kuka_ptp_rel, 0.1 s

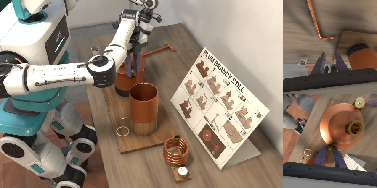R joints 92 -10 -85 76 -90 95 -51, 390 131 190, 0 0 -100, 68 73 0, 29. L joints 89 78 -104 91 -67 93 -129, 324 411 104, -37 -32 -87, 65 -76 0, 35. Torso joints 307. Base. Camera 602 -936 1053, -12 73 -67, 99 15 -1

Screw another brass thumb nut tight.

R: PTP_REL {A1 0.19, A2 -0.34, A3 -0.22, A4 -0.41, A5 0.16, A6 0.20, A7 11.66}
R: GRIP(0.0)
